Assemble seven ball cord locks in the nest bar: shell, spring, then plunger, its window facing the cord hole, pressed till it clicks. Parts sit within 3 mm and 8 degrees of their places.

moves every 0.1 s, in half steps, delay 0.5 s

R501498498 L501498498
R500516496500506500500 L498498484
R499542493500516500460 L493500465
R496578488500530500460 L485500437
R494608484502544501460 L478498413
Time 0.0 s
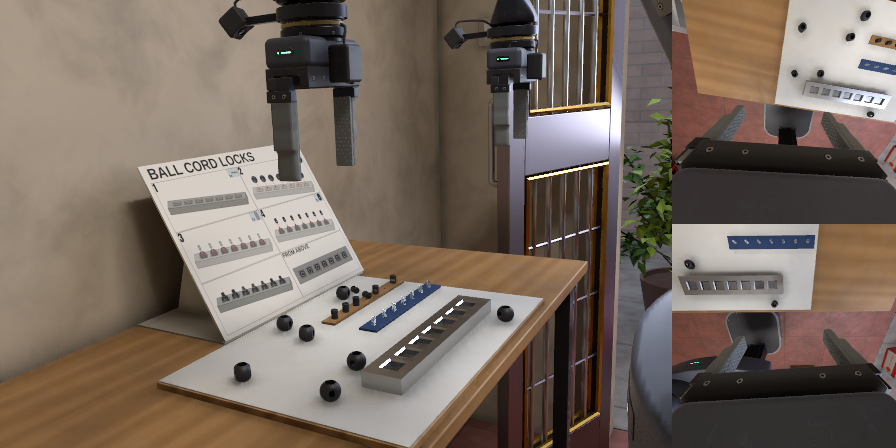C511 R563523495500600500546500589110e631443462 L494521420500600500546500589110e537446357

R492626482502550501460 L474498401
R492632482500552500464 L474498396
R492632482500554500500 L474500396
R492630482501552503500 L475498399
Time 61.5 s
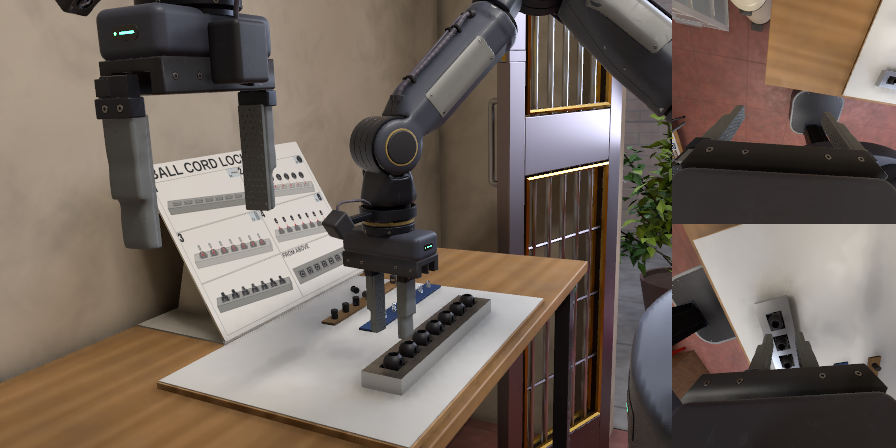C511 R513575451500600500432500573026e569465473 L477521356500600500546500589110e548444328

R503502586500570500500
R503504586500572500500
R503508581500570500500
R504522569500558500500
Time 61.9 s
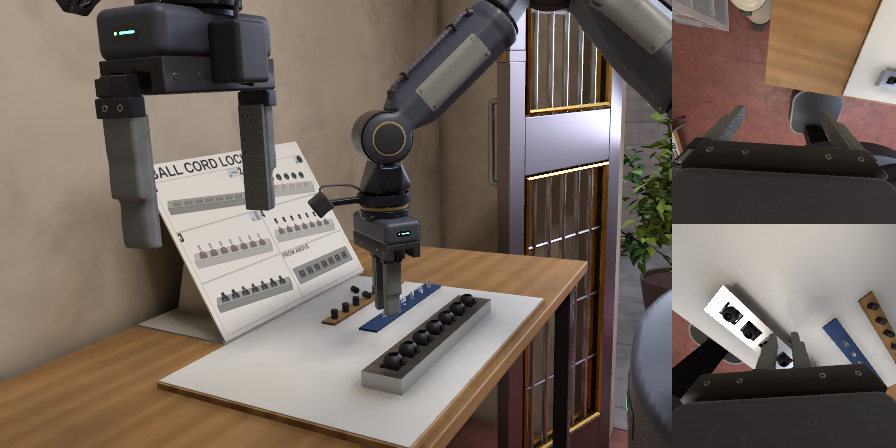C511 R513575469500600500478500598019e572464476 L477521356500600500546500589110e548444328

R503532549502540501500
R502524527502522501500
hold
hold
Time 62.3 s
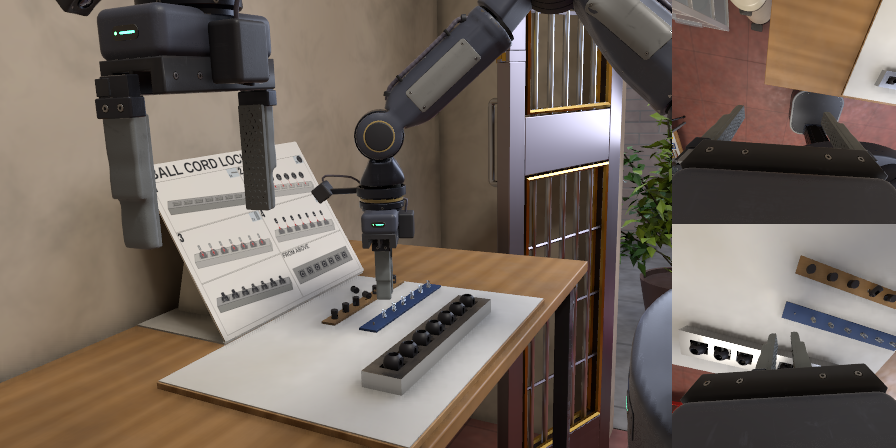C511 R514575486500600500529500596019e573466479 L477521356500600500546500589110e548444328

hold
R503510499
R503522499
R503526499
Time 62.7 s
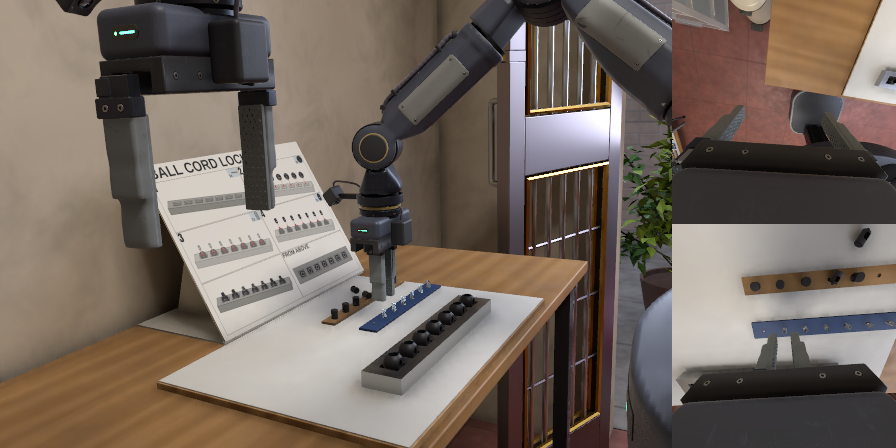C511 R514580496500600500553500585019e571469481 L477521357500600500546500589110e548444328

R501520498
R503512499499500502500
hold
R502500501
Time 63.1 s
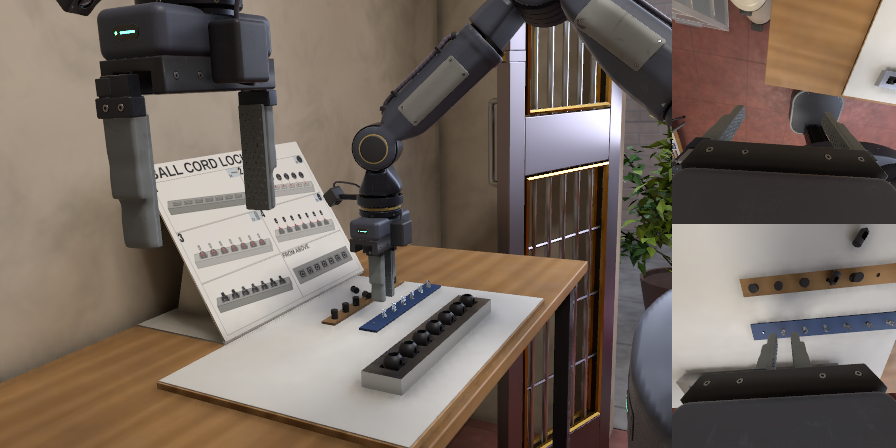C511 R514582495500600500553500585019e570470481 L477521356500600500546500589110e548444328

hold
R501500498500500500488
hold
hold
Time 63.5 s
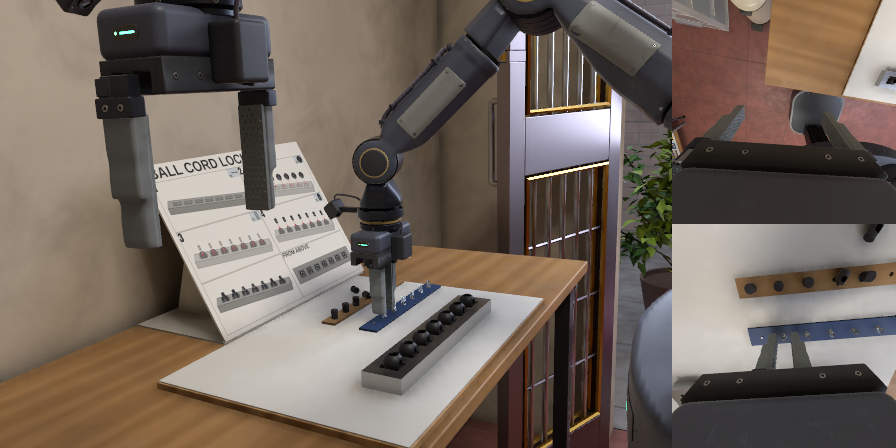C511 R514586495499600500553500585019e569472482 L477521356500600500546500589110e548444328

R502498501
hold
hold
hold
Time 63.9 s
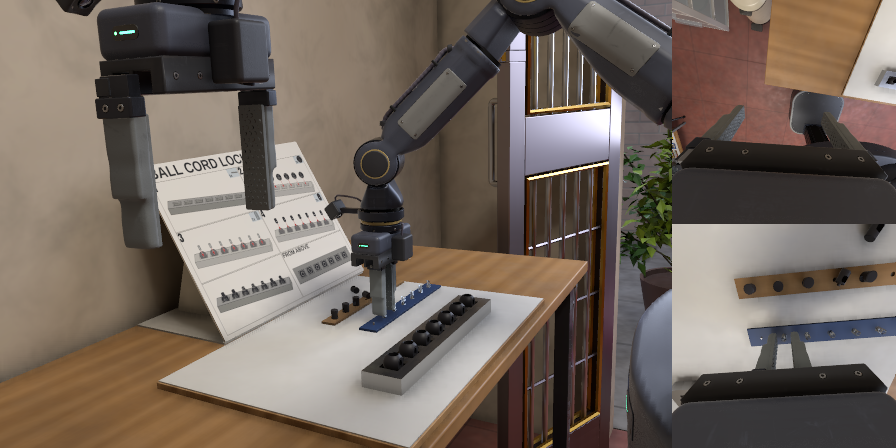C511 R514586495499600500553500585009e568472482 L477521356500600500546500589110e548444328

R503470499e514488504
R503442497
R505436478
R507456453
R508472423
R509484404
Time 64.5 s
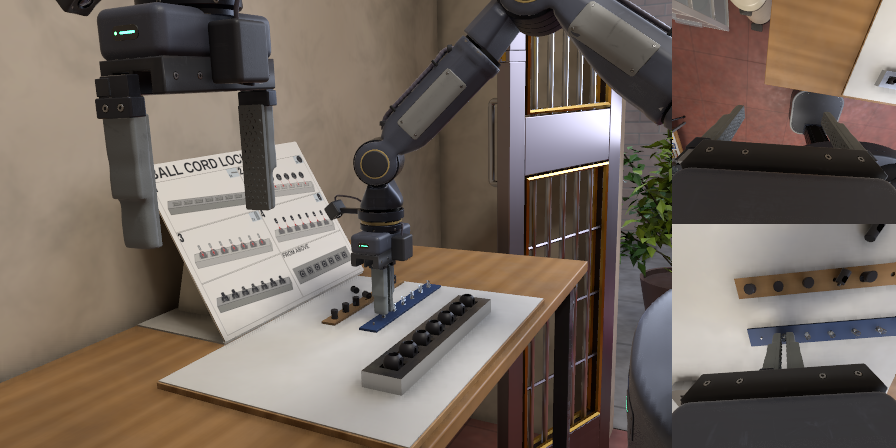C511 R514586495500600500553500585006e569471482 L477521356500600500546500589110e548444328

R512492392
R513498391
R513502391
R513504395
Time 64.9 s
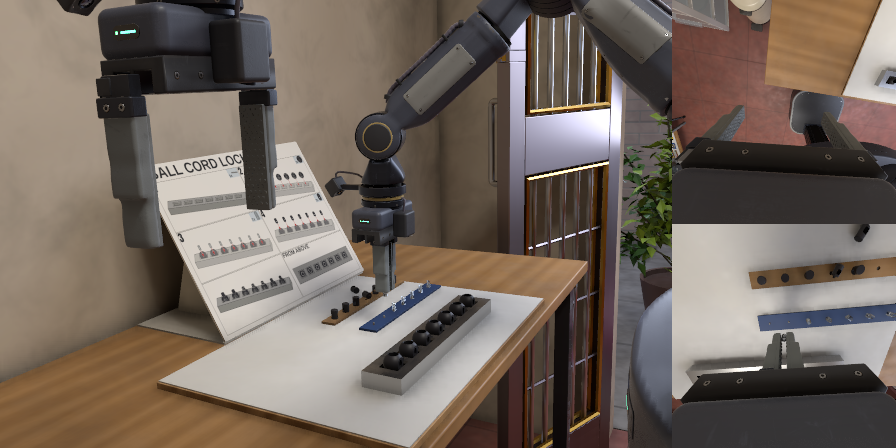C511 R515575489499600500553500585006e574464477 L477521356500600500546500589110e548443328

R511504416
R509500437
R505498467
hold
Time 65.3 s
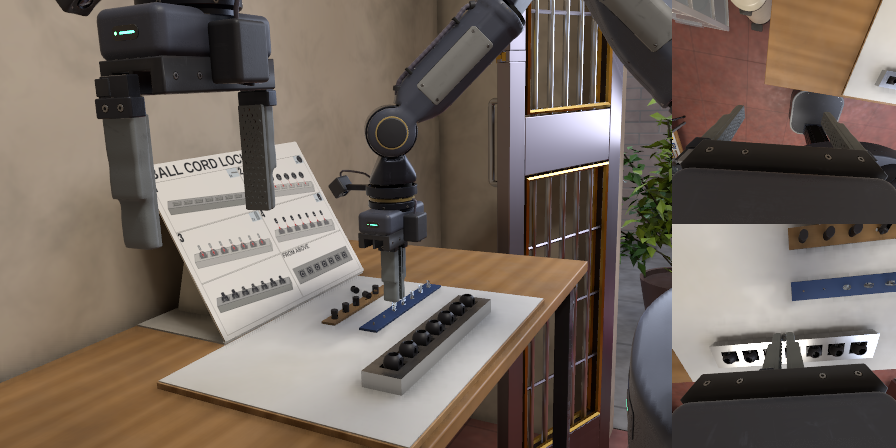C511 R517574467499600500553500585006e572459467 L477521356500600500546500589110e548443328

hold
R502500501
hold
hold
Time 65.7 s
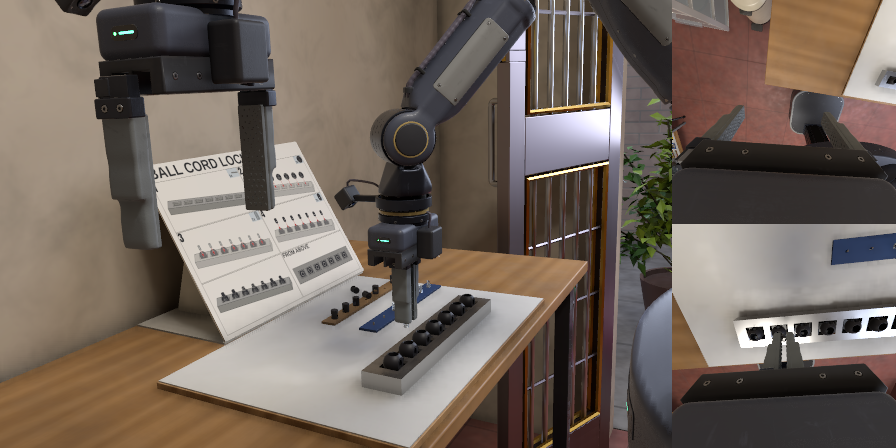C511 R518574451499600500553500585006e570457460 L477521356500600500546500589110e548444328

R502512501
R502526501
R502530501
R500522500500500500500
R503512499
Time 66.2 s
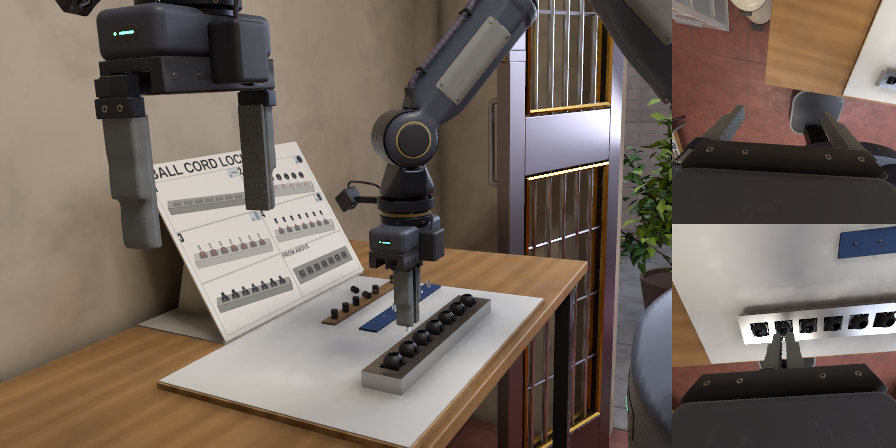C511 R518574450499600500553500585006e570457460 L477521356500600500546500589110e548444328

R502504501500500500513
hold
hold
hold
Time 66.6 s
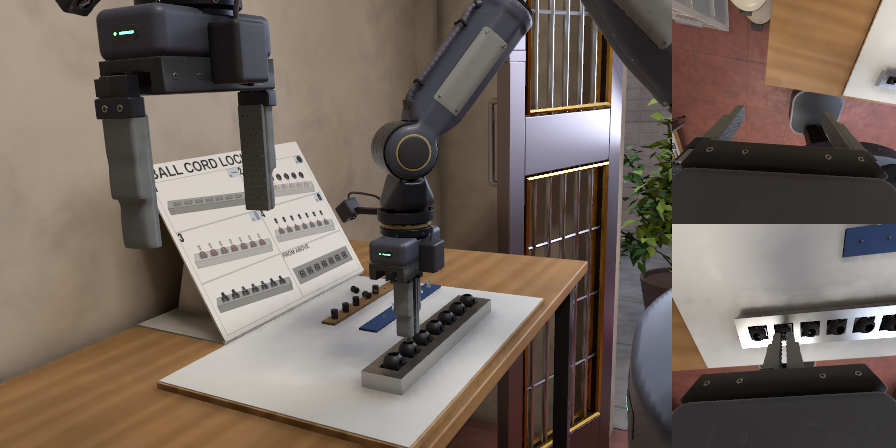C511 R518579450500600500553500585006e567460460 L477521356500600500546500589110e548444328

hold
hold
R502486501500500500511
R501474498501500503500
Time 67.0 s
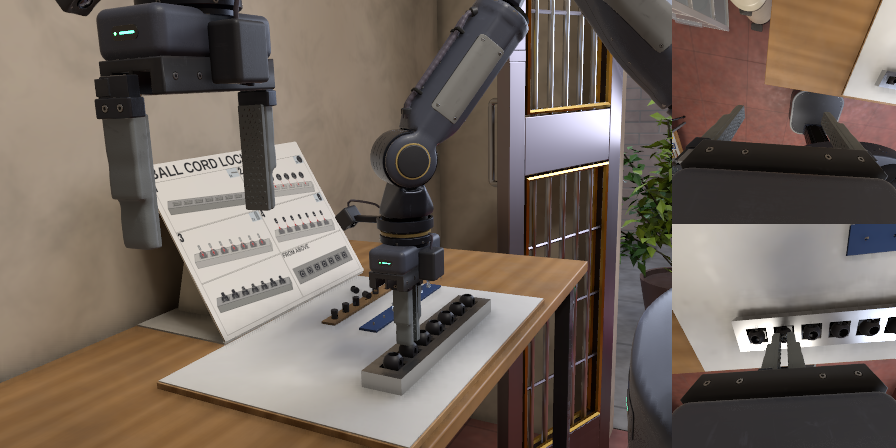C511 R518580450500600500553500585019e566460460 L477521356500600500546500589110e548443328

R498478495506500511500
R493492491514500519500
R485502483521500533500
R481502477526500541500
R482502475525500543500e501490336
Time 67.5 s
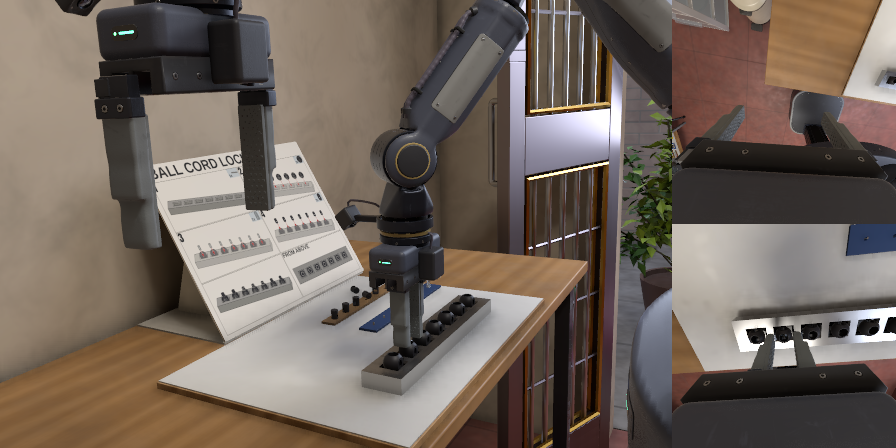C511 R518579450500600500553500585030e568459460 L477521356500600500546500589110e548443328

R484502476524500540500e503514300
R487500479522500535500
R489496485518500529500
R490496492514500523500
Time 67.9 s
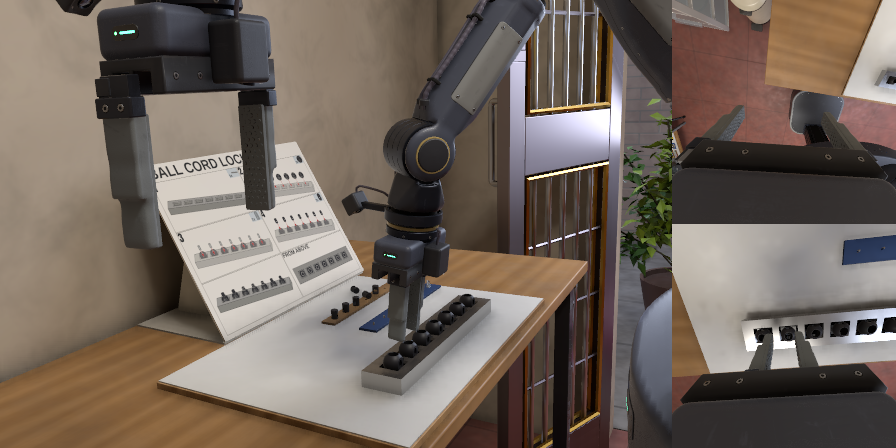C511 R516578448483598511553500585030e569454444 L477521356500600500546500589110e548444328

R494496498507500514500
hold
hold
hold
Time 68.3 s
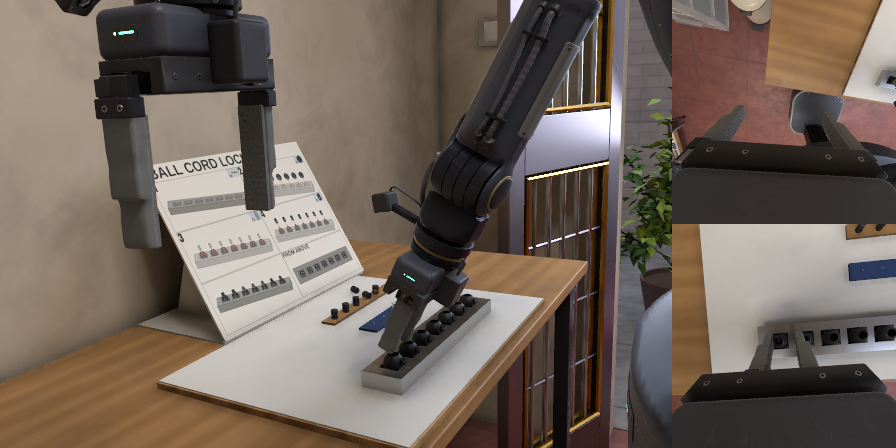C511 R512578443458587526553500585030e571461403 L477521356500600500546500589110e548444328

hold
R502510501
R502520501
R502522501
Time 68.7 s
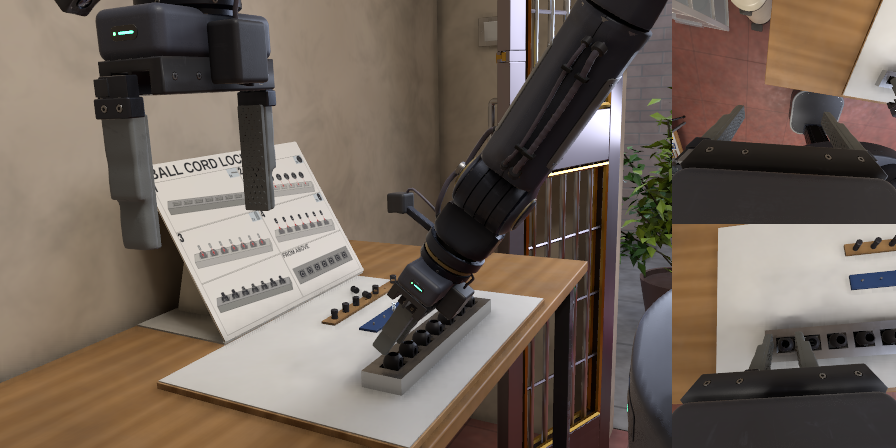C511 R511577442451582530553501585030e573466393 L477521356500600500546500589110e548444328

R502516501
R504510502
R504506502
hold
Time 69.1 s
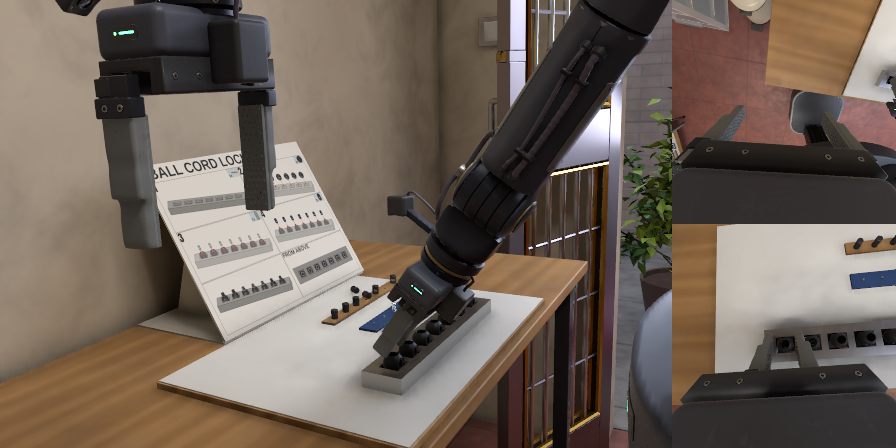C511 R511580443451582530553500585030e572468391 L477521356500600500546500589110e548444328

hold
R502498501500500500490
hold
hold
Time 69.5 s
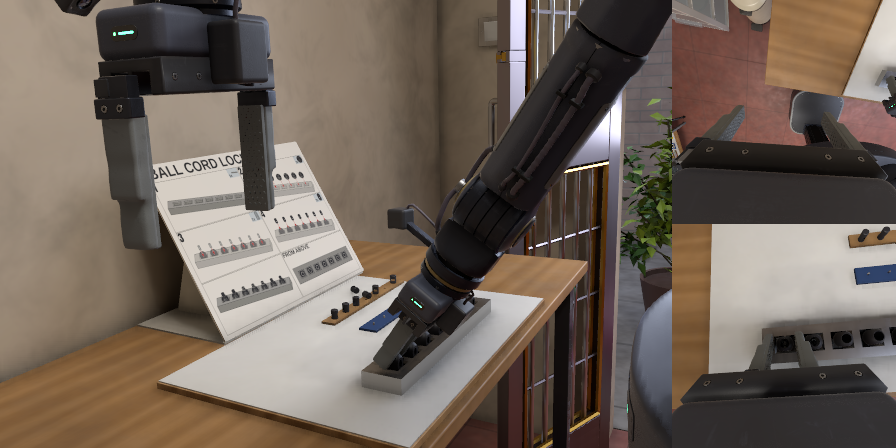C511 R511582443451582530553500585030e570472389 L477521356500600500546500589110e548444328

hold
hold
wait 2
R502498501500500500494
hold
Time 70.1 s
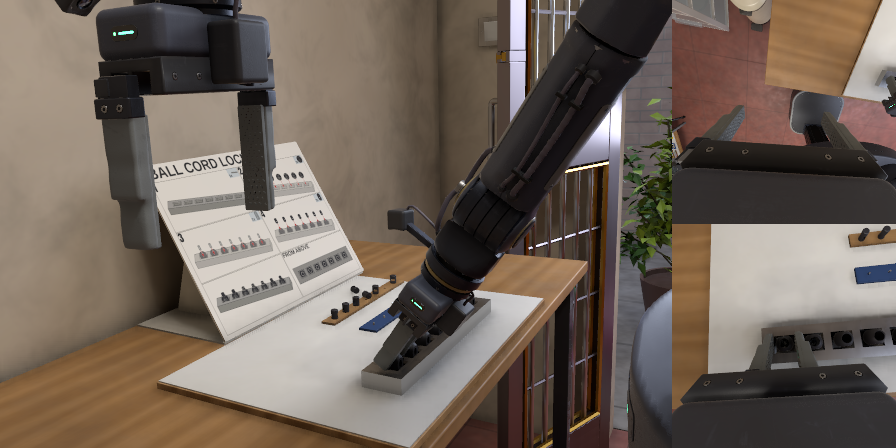C511 R511582443451582530553500585025e570472390 L477521356500600500546500589110e548444328

hold
R502488501
R502476501
R502470501498506495500
R501474503493514491500
R492480508490520487500
R485488511487526484500
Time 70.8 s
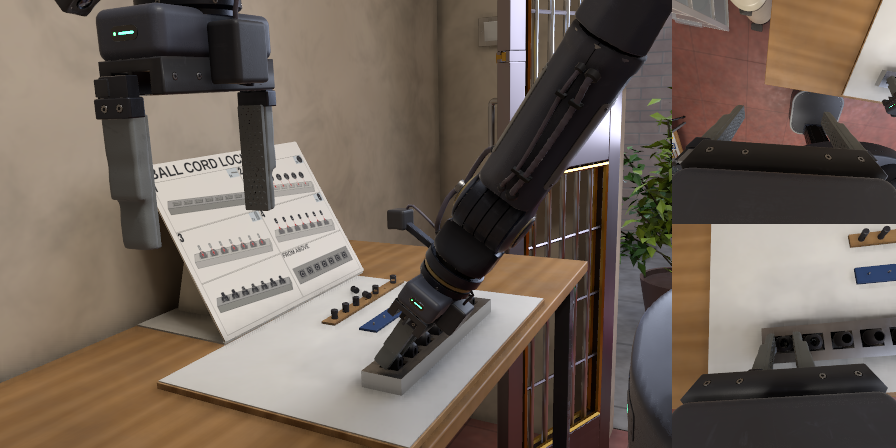C511 R511582443451582530553500585025e570471390 L477521356500600500546500589110e548444328

R479494513485528483500
R477498514485528483500
R474500515485526485500
R472502516482526486500
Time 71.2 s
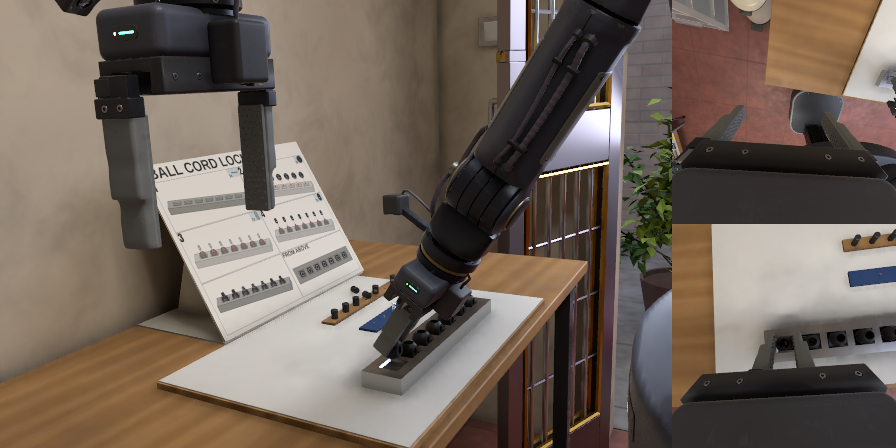C511 R511577443457585531558500581025e571460406 L477521356500600500546500589110e548444328

R471506518479526487500
R471510518479526487500
R472514515481528488500
R478518512480528490500
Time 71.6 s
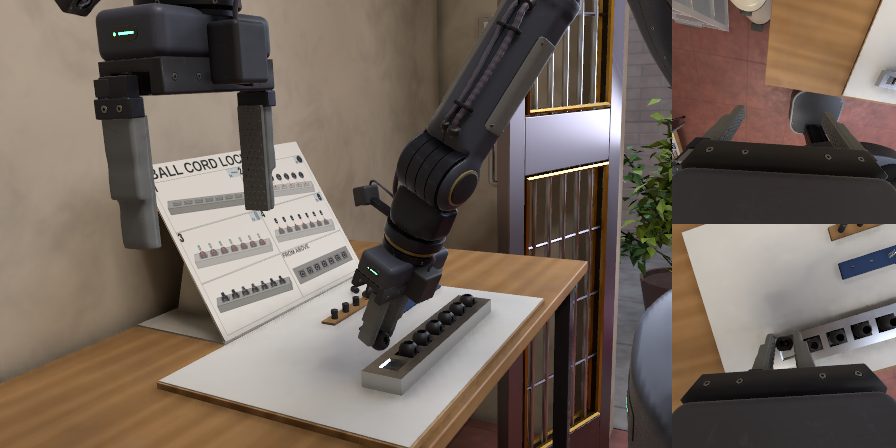C511 R506576445474592529573499568025e565458428 L477521356500600500546500589110e548444328

R483520510480526492500
R490520509480526492500
R495520507480526492500
R501518503479526493500
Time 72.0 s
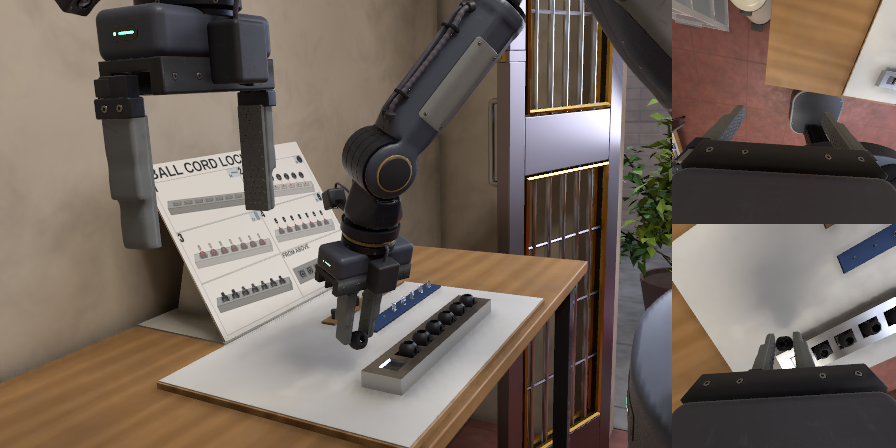C511 R499578449488597519585500553025e558464442 L477521356500600500546500589110e548444328

R504516502478528495500
R504514500478526495500
R504512500472516495500
R502506501466506494500
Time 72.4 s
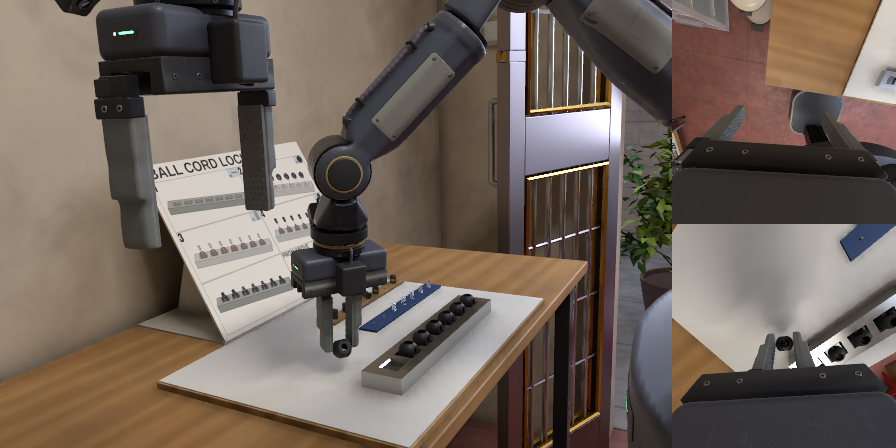C511 R496582451498600507593500536025e554470450 L477521356500600500546500589110e548444328

R502502505461502495500
R502500505461500495500
R502502505461500495500
R500502504462500493500
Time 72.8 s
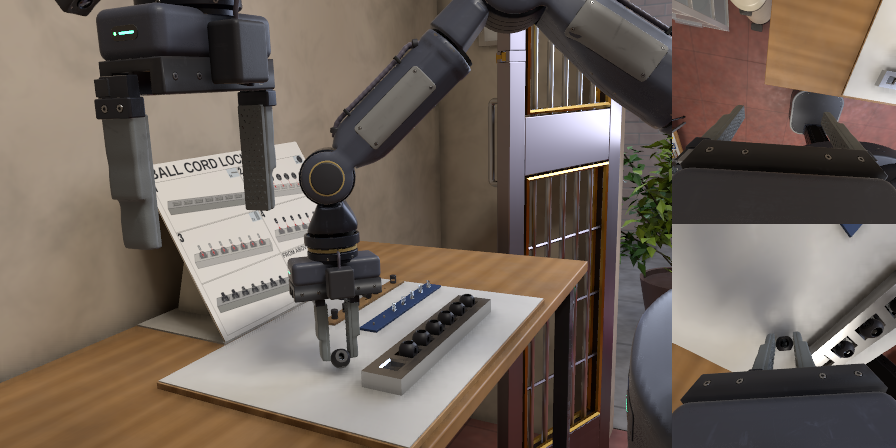C511 R496586451502600491598500518025e553475459 L477521356500600500546500589110e548444328

R500502504462500493500
R500500504461500495500
R502500505463500495500
R502500505466500494500
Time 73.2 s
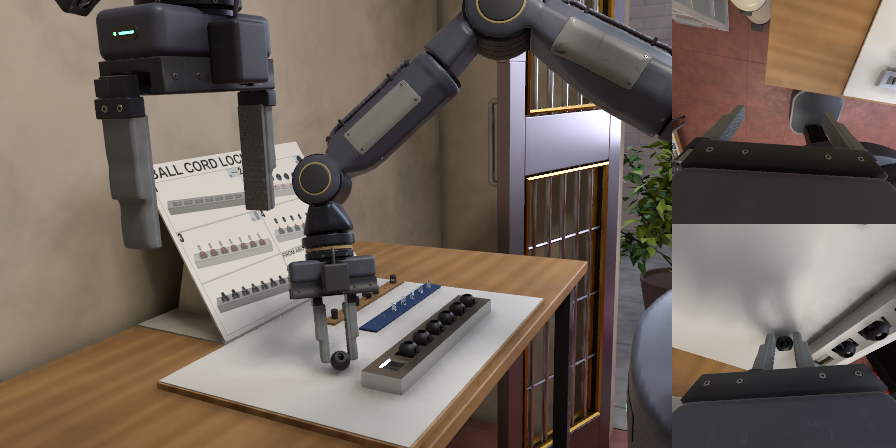C511 R496586452506593465599500517025e554483473 L477521356500600500546500589110e548444328

R502500501472500495500
R502500501476500496500
R503500499484500498500
R502500501490500498500
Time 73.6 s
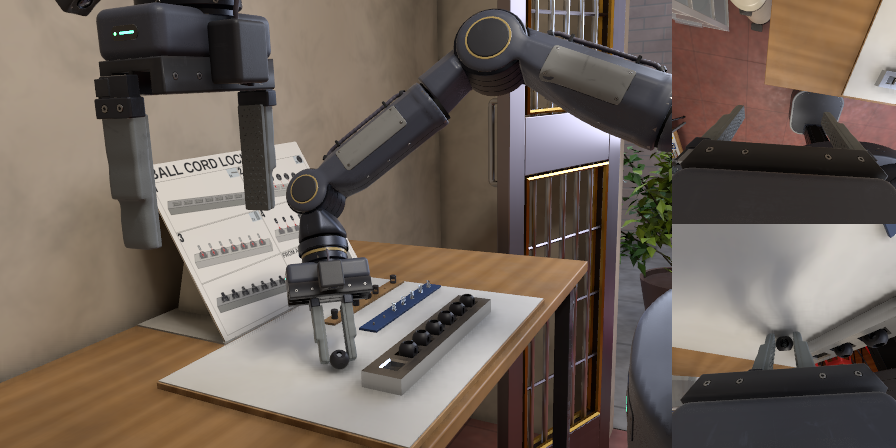C511 R496587453510580440599500517025e554496483 L477521356500600500546500589110e548444328

hold
hold
hold
R503494499
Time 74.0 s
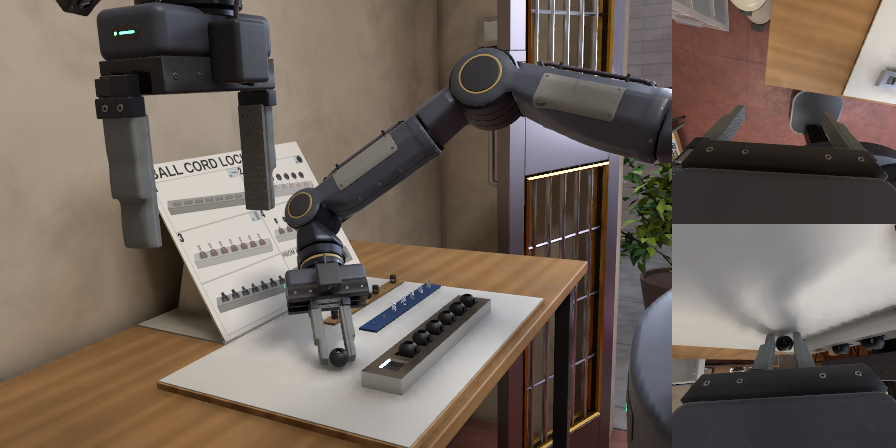C511 R496587453512566426599500517025e553505487 L477521356500600500546500589110e548444328

R503488499
R503484499
R503480499
R502480501
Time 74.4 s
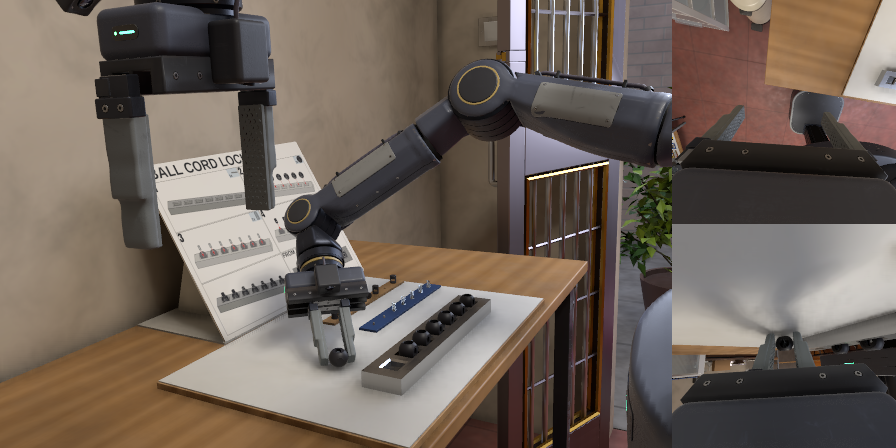C511 R496587453513564424599500517025e553507487 L477521356500600500546500589110e548444328

R502482501
R503488499
R503494499
hold
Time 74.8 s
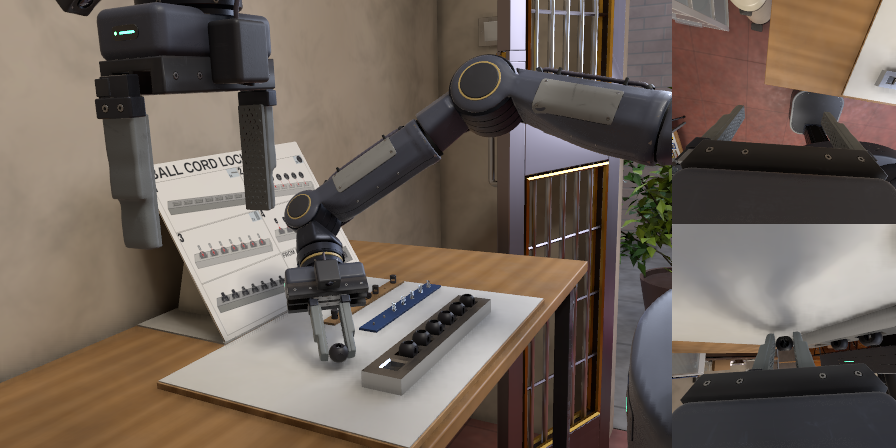C511 R496584453513564424599500517025e554504487 L477521356500600500546500589110e548444328

hold
hold
R502500501514500504500
R502500501530500506500
